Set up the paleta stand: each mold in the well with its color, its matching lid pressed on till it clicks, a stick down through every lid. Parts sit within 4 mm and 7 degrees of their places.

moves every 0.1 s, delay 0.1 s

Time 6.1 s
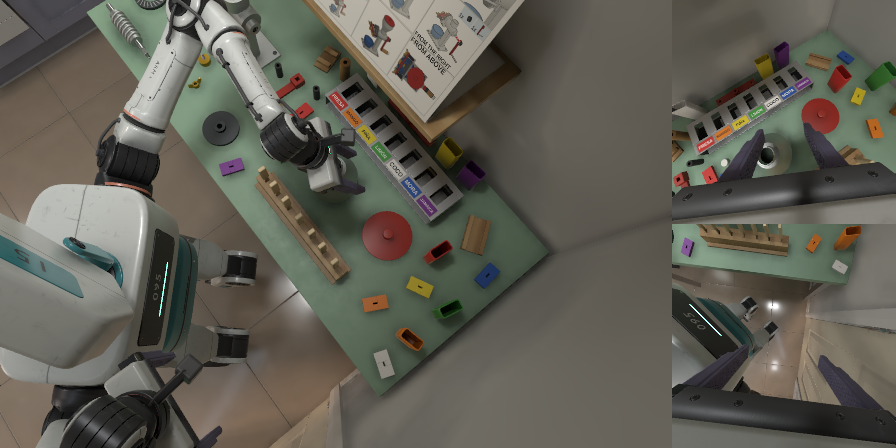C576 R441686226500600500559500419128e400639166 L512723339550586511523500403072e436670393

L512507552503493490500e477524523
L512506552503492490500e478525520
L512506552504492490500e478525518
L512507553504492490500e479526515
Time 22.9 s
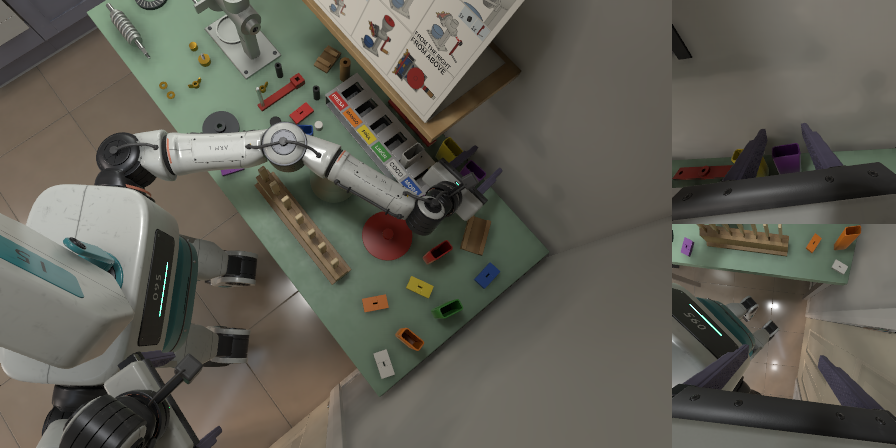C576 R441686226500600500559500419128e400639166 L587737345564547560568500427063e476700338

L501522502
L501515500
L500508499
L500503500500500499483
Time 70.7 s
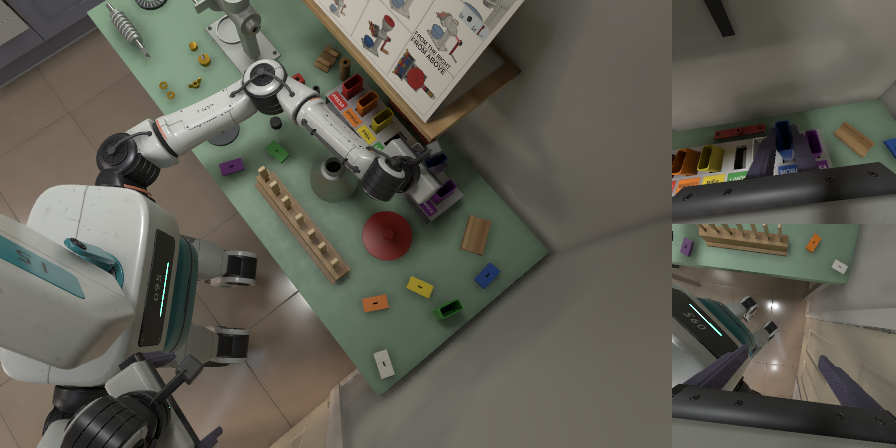C576 R441686226500600500559500419128e400639167 L558732343554573541561500421025e468693367

hold
hold
L500504500
L499507499500500499500
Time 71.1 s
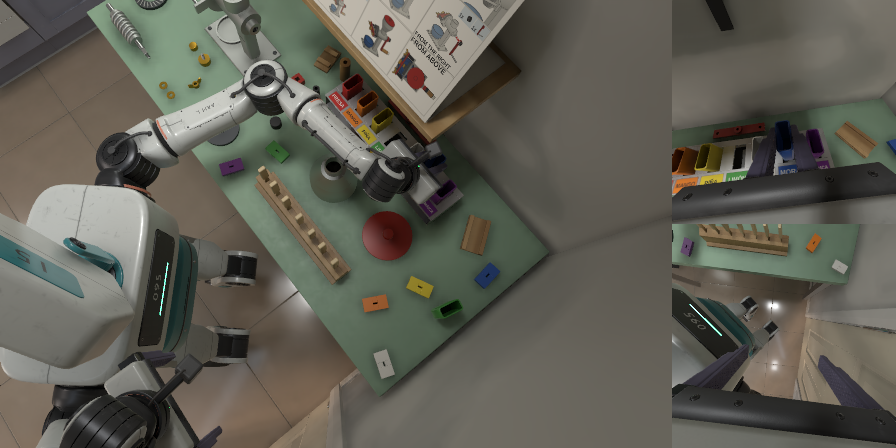C576 R441686226500600500559500419128e400639167 L558732343554573541561500421025e468693367

L499508499
L499507500
L500504501
hold
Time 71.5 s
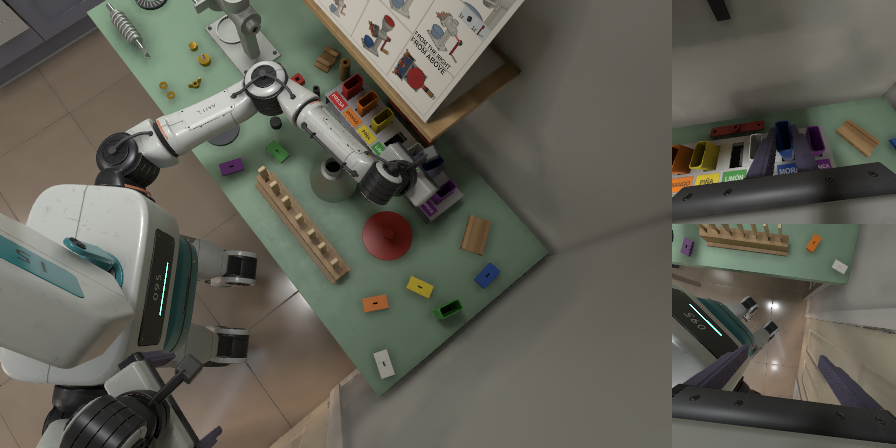C576 R441686226500600500559500419128e400639167 L557736343555573542561500421025e467695368

L500500500
hold
L500501500
L500505500
L500509500
L500513500
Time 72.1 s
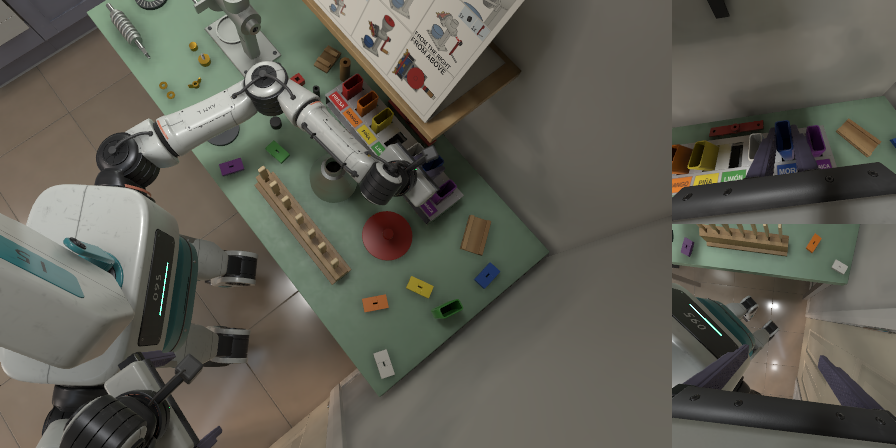C576 R441686226500600500559500419128e400639167 L557737343555573541561500421025e467696368

L500515500
L500515500
L500513500
L500511500
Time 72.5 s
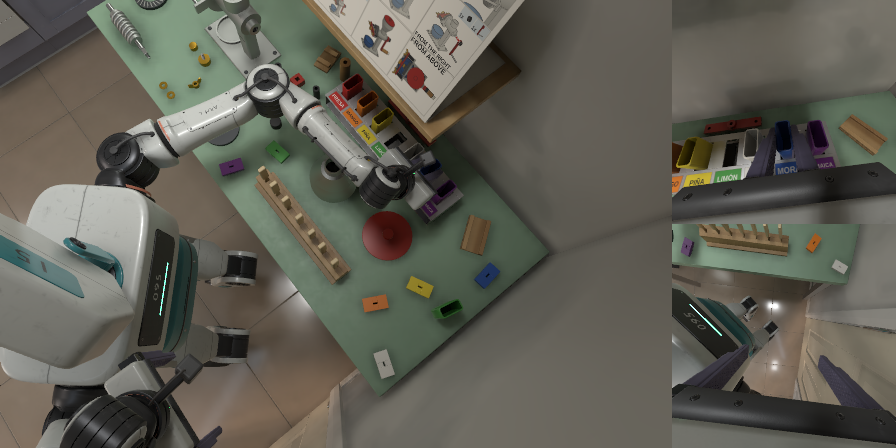C576 R441686226500600500559500419128e400639167 L557743343555573542561500421025e467699368

L500508500
L500505500
L500503500
L499502500
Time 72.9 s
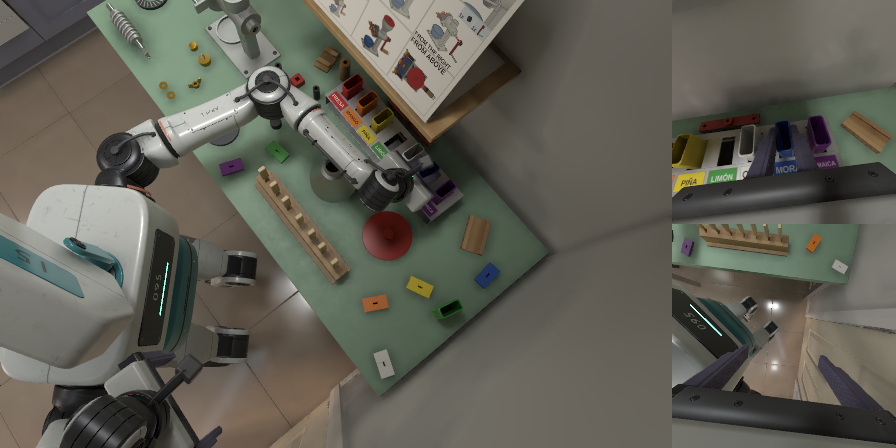C576 R441686226500600500559500419128e400639167 L558746343555573542561500421025e467700368

hold
hold
hold
L500502500500500501514
hold
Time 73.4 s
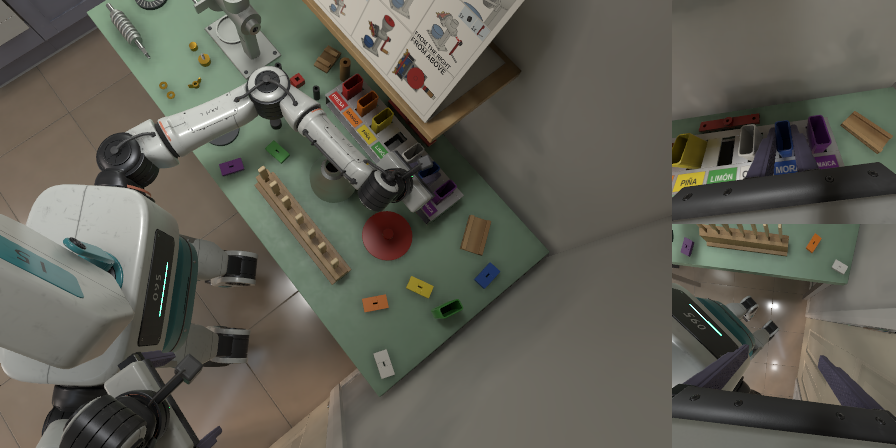C576 R441686226500600500559500419128e400639167 L557746343555572542561499420025e467701368

hold
hold
hold
L500500500
L500492500
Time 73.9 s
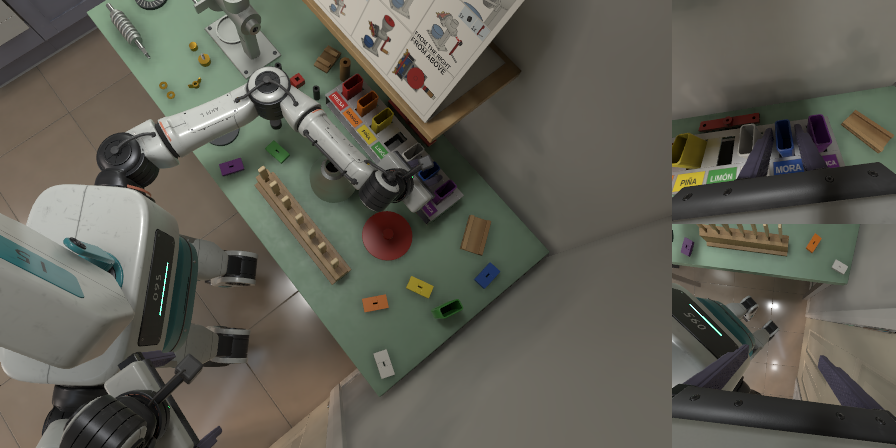C576 R441686226500600500559500419128e400639167 L557747343555573542561500420039e467701368

L500479500500500499500
L500471497500501499500e501485498
L501474492500502499500e501486497
L503482478501505499500e503490492
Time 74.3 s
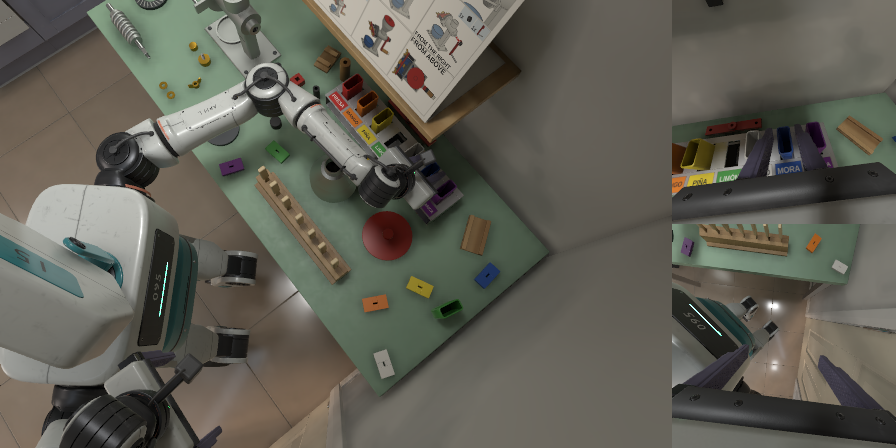C576 R441686226500600500559500419128e400639167 L557738342556572541560499420039e467697368

L505489460501510499500
L506493447501514499516
L506496442501514498500
L507499442501513498500e509498474
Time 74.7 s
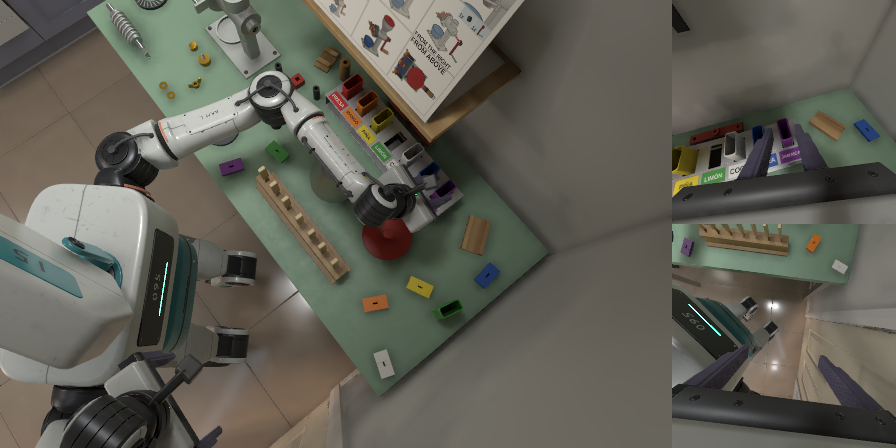C576 R441686226500600500559500419128e400638166 L559733324563571532546500411039e470694362

L507499443501512499500
L507499443500510500500
L506499443499508501500
L506499444500506501500
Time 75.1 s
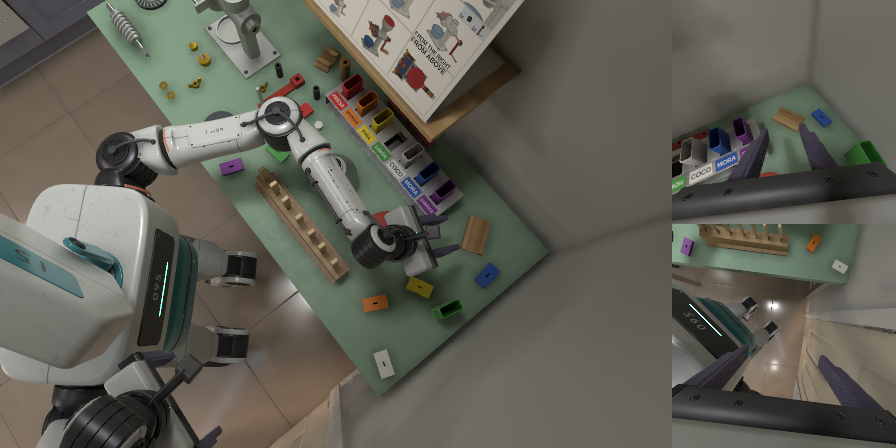C576 R441686226500600500559500419128e400639167 L562733299568570522531500405055e474694348

L506499444500504501500e503494449
L505499445499503502500
L505499448499503502500
L504502456499503501500
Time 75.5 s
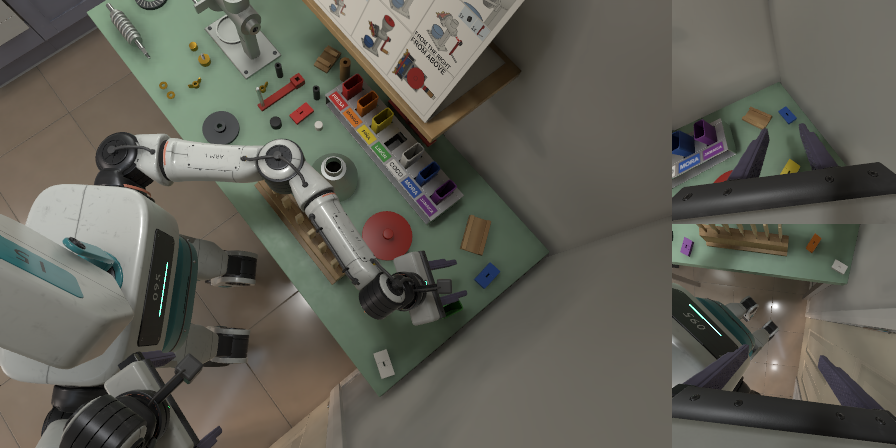C576 R441686226500600500559500419128e400639167 L564733275567572518526500403055e475692326

L503505469499502500500
L502504483500501500500
L501502494500501500500
hold
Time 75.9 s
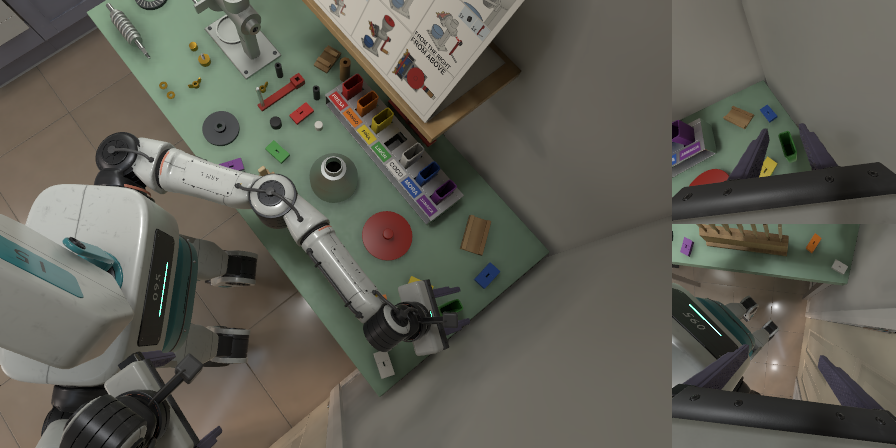C576 R441686226500600500559500419128e400639167 L565734263566573516523501403055e472693309

hold
hold
L500509500
L500519500
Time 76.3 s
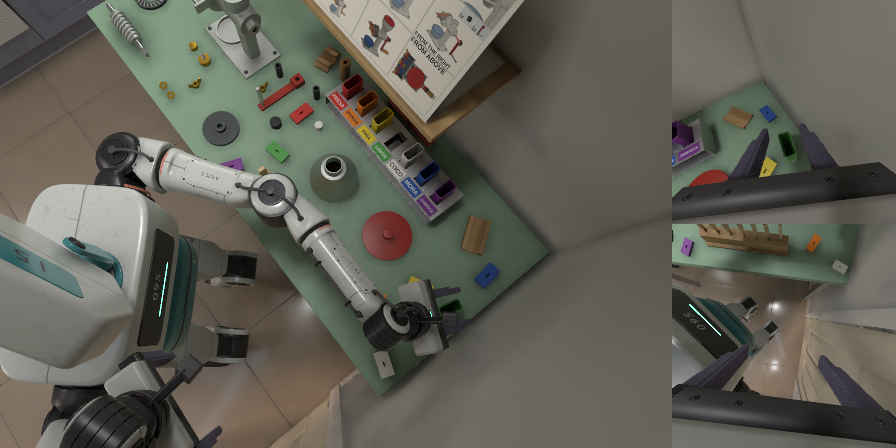C576 R441686226500600500559500419128e400639167 L565734263567573516523500403055e472693309

L501525500500501500500
L501525500
L500520500
L500514500
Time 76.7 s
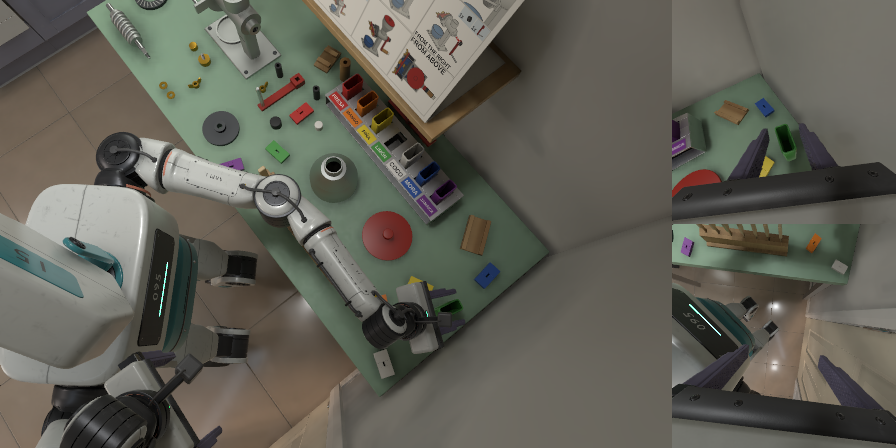C576 R441686226500600500559500419128e400639166 L565745263566573515522500402055e473699311

L500508500
L500504500
hold
hold
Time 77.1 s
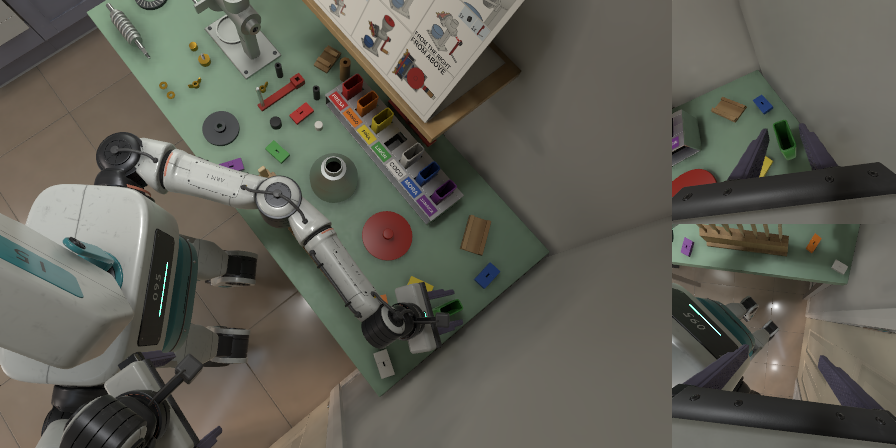C576 R441686226500600500559500419128e400639166 L566748263567573515522500402055e473701311

L500500500500500500465
hold
hold
hold
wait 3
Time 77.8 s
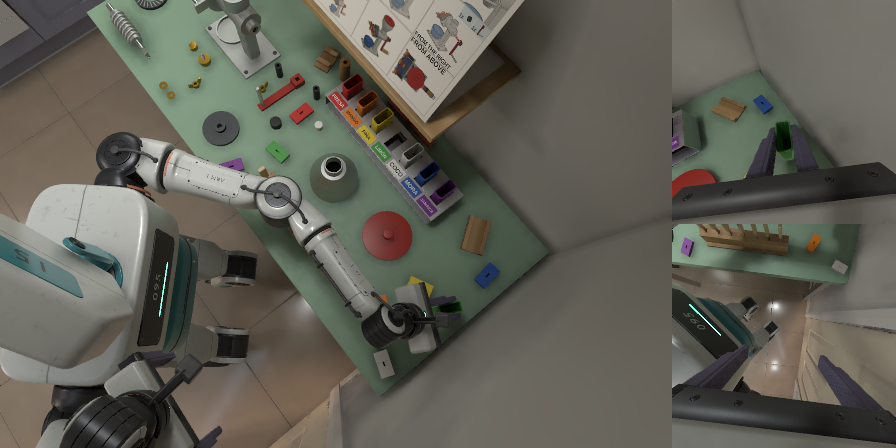C576 R441686226500600500559500419128e400639166 L566748263567573515522500402025e473701311

hold
L499493503
L498482507500499500500e502486507
L494474519500497500500e504484521
L488473535500494500500e507486534
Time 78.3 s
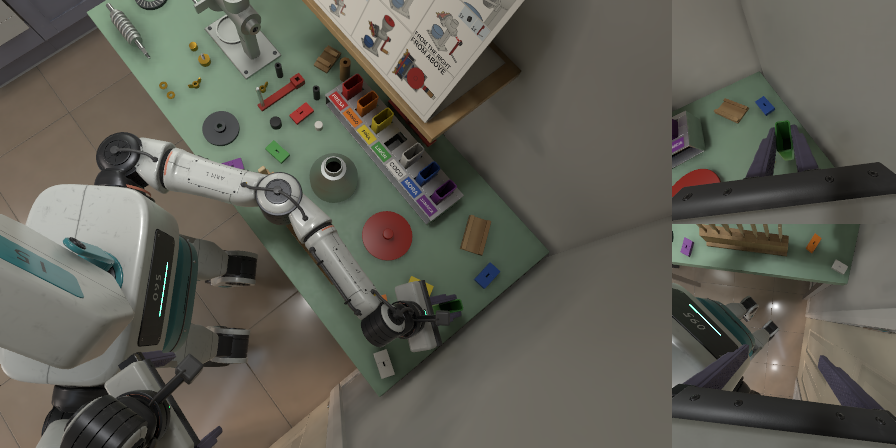C576 R441686226500600500559500419128e400639167 L565743265567573516523500403025e474697315

L485476547500492499500e506487544
L484479551500491499500
L484482552501491500500
L484482553501492500500
